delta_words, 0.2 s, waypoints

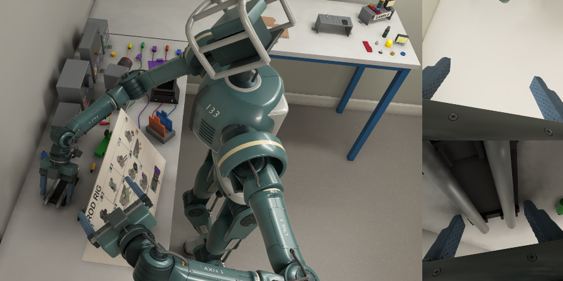R -401 1205 708, -13 84 -53, 97 0 -24, 81. L -148 768 447, -55 24 80, -75 28 -60, 110. Base. Camera 1226, 8 77 63, 100 -10 0

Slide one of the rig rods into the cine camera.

R right 1 up 3 away 2 tipaway 0 B500500500
